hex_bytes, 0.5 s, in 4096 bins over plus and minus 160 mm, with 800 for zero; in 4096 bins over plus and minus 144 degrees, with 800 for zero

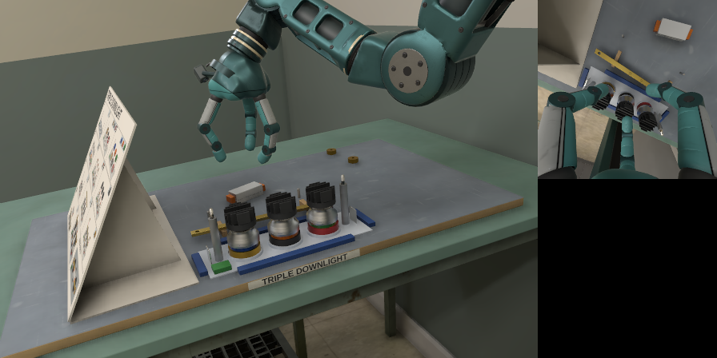R -68 232 749, -7 100 1, 94 6 34, 63, tips 0 -40 152, 35 20 152, -35 20 153. Base. Camera 1219, -4 36 93, 99 11 0

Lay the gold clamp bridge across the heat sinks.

8A36AF81A80580278191C800800800800800800800800800800800800
